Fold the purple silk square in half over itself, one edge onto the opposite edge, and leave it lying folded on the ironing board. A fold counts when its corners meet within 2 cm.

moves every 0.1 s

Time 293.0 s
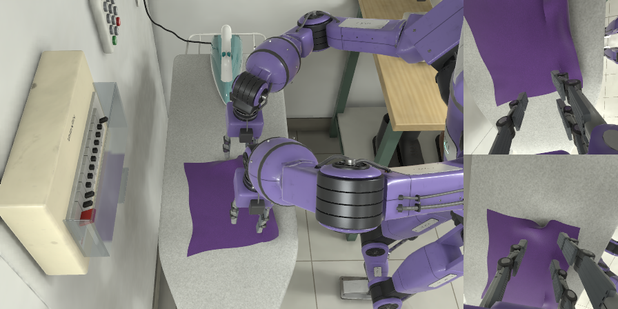C553 R503776456489599500599511508050e559727524 L508776403488599499599512508050e543659347

R499500500 L499501499
hold
R497506501500500496500 L499506502500499496500
R492518502500499490500 L496518504501498489500
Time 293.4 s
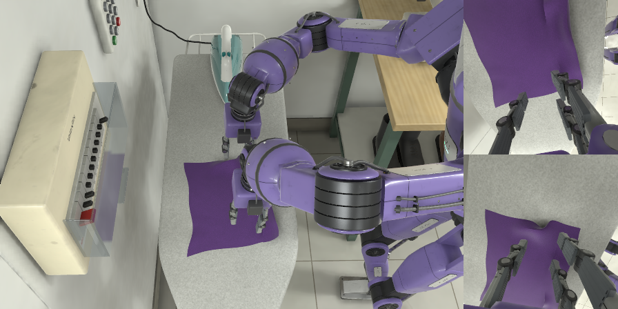C553 R503778456494600500599506509050e558727523 L508778404492600499599508509050e543661347

R490527502501498489500 L495527504501498487500
R494528501 L496529502
R499523500 L500524501501500499500
R502517500 L503517501e497510505
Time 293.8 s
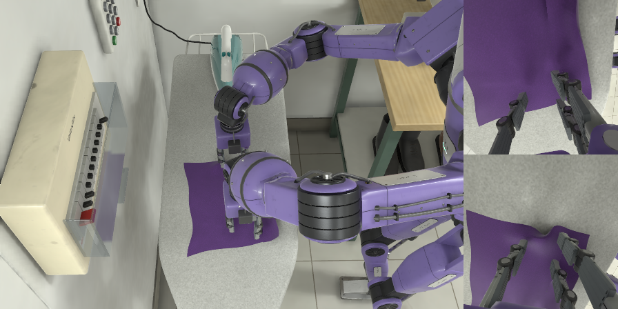C553 R500788457502600501599498510050e556731518 L506788405502600500599498510050e539672349

R502514500 L501513501e497506506
R500513500 L499513500
R500511500 L500511499
R498502500 L499502500
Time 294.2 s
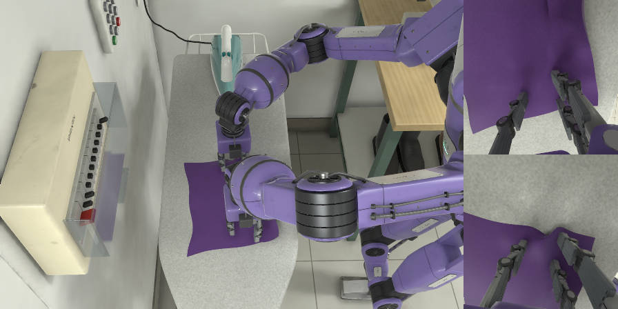C553 R500793457501600501599499510050e557733518 L506793405501600500599499510049e538675351

hold
hold
hold
R506503501500500500526 L506503500500500500526
